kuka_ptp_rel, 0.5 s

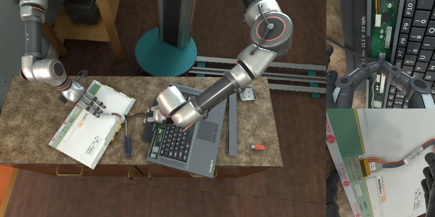R joints 79 5 -107 38 -65 62 114, 685 3 685, -1 30 -95, -2 95 30, 126, tips 0 -75 145, 23 74 147, 0 74 146, -23 74 146. L joints 91 48 -119 79 -78 57 131, 593 324 690, 4 -11 -99, -26 96 -12, 0, tips 0 7 144, 23 -78 145, 0 -6 146, -23 -77 145. Torso joints 558. Base. Camera 840 472 1568, -32 -19 -93, -50 86 -1

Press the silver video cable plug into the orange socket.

R: PTP_REL {A1 2.80, A2 3.94, A3 1.25, A4 12.13, A5 -2.91, A6 -6.90, A7 2.87}
L: PTP_REL {A1 1.99, A2 3.06, A3 0.36, A4 2.61, A5 -0.03, A6 1.52, A7 -0.58}
L: GRIP(2.5)
L: SET_thumb({thumb_x 0.0, thumb_y 16.5, thumb_z 5.9})
L: SET_index({index_x 0.0, index_y -6.1, index_z -3.1})
L: SET_middle({middle_x 0.0, middle_y -26.6, middle_z 13.0})
L: SET_ring({ring_x 0.0, ring_y -5.9, ring_z -2.9})
